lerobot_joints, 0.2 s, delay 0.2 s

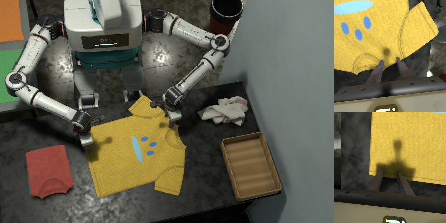R joints 94 28 -97 87 -86 85 -42, 505 -125 15, 0 0 -100, 98 19 0, 47. L joints 104 56 -108 110 95 -81 -26, 430 263 17, 0 0 -100, -98 -19 0, 47. Torso joints 198. Base. Camera 1238 8 1882, -41 12 -90, 13 99 7
{"right_j1.pos": 94.0, "right_j2.pos": 27.9, "right_j3.pos": -97.4, "right_j4.pos": 86.9, "right_j5.pos": -86.1, "right_j6.pos": 84.9, "right_j7.pos": -42.3, "right_grip.pos": 37, "left_j1.pos": 103.6, "left_j2.pos": 55.9, "left_j3.pos": -108.2, "left_j4.pos": 110.5, "left_j5.pos": 94.8, "left_j6.pos": -81.0, "left_j7.pos": -26.2, "left_grip.pos": 37, "t1.pos": 198.1, "forward.pos": 0.0, "left.pos": 0.0, "turn_left.pos": 0.0}

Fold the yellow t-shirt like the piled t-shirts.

{"right_j1.pos": 93.6, "right_j2.pos": 27.8, "right_j3.pos": -97.6, "right_j4.pos": 86.7, "right_j5.pos": -86.4, "right_j6.pos": 84.6, "right_j7.pos": -42.4, "right_grip.pos": 34, "left_j1.pos": 103.3, "left_j2.pos": 55.9, "left_j3.pos": -108.3, "left_j4.pos": 110.4, "left_j5.pos": 94.5, "left_j6.pos": -80.7, "left_j7.pos": -26.2, "left_grip.pos": 36, "t1.pos": 198.0, "forward.pos": 0.0, "left.pos": 0.0, "turn_left.pos": 0.0}
